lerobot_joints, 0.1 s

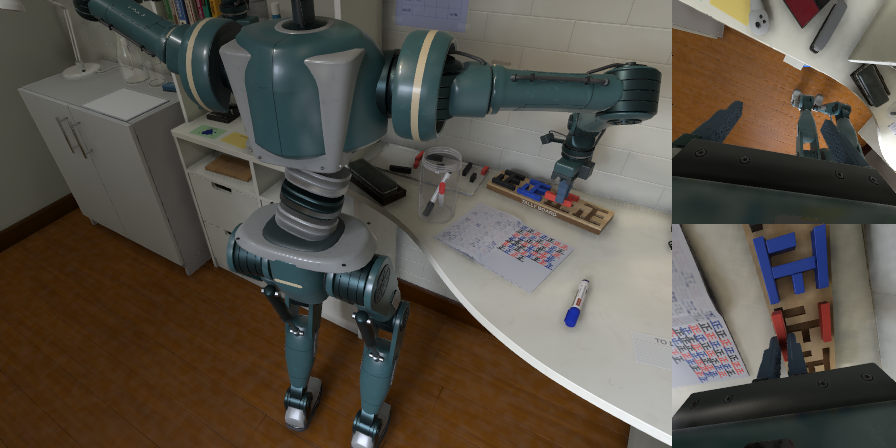R joints 87 77 -122 84 93 -55 -59, 387 -517 60, 0 0 -100, 92 -40 1, 10. L joints -1 112 14 128 -65 87 -140, 313 337 354, 0 0 -100, 0 -100 0, 110. Torso joints 417. Base. Camera -684 -364 756, 71 33 -63, 38 -92 -5
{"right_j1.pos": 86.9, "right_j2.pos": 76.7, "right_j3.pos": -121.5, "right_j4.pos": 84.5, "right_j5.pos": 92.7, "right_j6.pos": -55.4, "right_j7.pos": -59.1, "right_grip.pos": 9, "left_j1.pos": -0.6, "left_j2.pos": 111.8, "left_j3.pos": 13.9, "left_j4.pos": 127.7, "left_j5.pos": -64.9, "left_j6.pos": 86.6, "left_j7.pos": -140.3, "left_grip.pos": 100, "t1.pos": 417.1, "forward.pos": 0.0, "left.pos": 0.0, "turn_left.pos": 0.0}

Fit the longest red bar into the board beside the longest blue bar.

{"right_j1.pos": 86.4, "right_j2.pos": 76.4, "right_j3.pos": -121.6, "right_j4.pos": 84.1, "right_j5.pos": 92.8, "right_j6.pos": -54.9, "right_j7.pos": -59.2, "right_grip.pos": 0, "left_j1.pos": -0.7, "left_j2.pos": 111.9, "left_j3.pos": 14.0, "left_j4.pos": 127.6, "left_j5.pos": -64.8, "left_j6.pos": 86.6, "left_j7.pos": -140.3, "left_grip.pos": 100, "t1.pos": 417.1, "forward.pos": 0.0, "left.pos": 0.1, "turn_left.pos": 0.0}
